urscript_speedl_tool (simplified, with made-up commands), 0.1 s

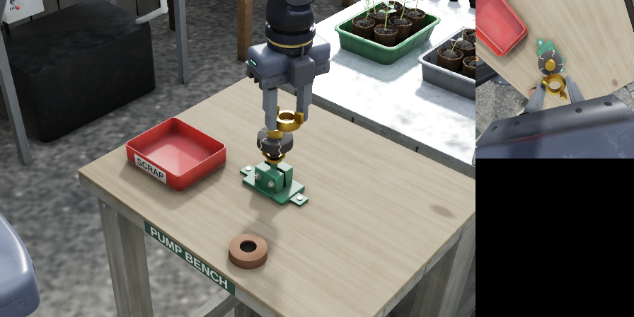R 73 552 828, 1 100 0, 90 -1 44, 43. Camera 711, 0 61 80, 100 0 0

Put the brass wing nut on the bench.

speedl(in_tool([-0.104, 0.016, 0.069, 0.02, 0.00, 0.68]), a=5)
rq_move(178)
